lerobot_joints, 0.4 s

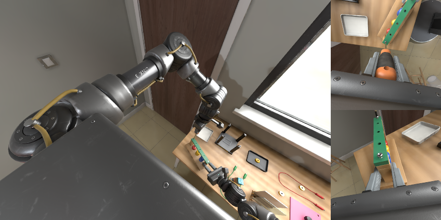R joints 38 31 -116 82 29 -1 -130, 412 -73 74, 43 77 -47, 87 -49 0, 24. L joints 96 3 -128 94 -52 4 -101, 493 70 264, 0 0 -100, -98 20 0, 32. Torso joints 943. Base. Camera 110 44 872, 50 36 -78, 59 -81 0
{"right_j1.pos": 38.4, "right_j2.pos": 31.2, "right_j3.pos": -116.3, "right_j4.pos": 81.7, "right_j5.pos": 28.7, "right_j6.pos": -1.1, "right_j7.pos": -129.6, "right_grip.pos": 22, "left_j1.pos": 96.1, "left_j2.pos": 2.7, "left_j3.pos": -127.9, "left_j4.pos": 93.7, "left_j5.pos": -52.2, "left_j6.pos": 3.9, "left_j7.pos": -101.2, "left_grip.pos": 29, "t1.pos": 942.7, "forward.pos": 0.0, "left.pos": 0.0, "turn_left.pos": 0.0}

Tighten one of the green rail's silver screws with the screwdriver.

{"right_j1.pos": 38.7, "right_j2.pos": 31.5, "right_j3.pos": -116.4, "right_j4.pos": 82.3, "right_j5.pos": 28.5, "right_j6.pos": -1.5, "right_j7.pos": -129.6, "right_grip.pos": 16, "left_j1.pos": 97.2, "left_j2.pos": 2.6, "left_j3.pos": -128.5, "left_j4.pos": 94.4, "left_j5.pos": -51.4, "left_j6.pos": 4.9, "left_j7.pos": -135.4, "left_grip.pos": 0, "t1.pos": 940.3, "forward.pos": 0.1, "left.pos": 0.0, "turn_left.pos": 0.0}
